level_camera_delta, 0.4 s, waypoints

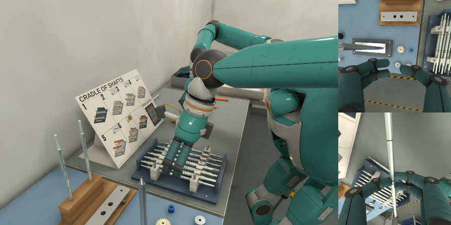R 102 415 866, -10 97 -20, 95 15 28, 2, tips 0 -13 129, 12 6 130, -12 6 130. L 19 333 398, -26 96 -4, 36 14 92, 19, tips 0 18 129, 12 -17 131, -12 -17 130. Base. Camera 554, 0 43 90, 100 -1 0

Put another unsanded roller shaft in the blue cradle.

R486523389501449515498t500518488i500484489m500484490 L500501500500500500501t500500500i500500500m500500500 B500500500
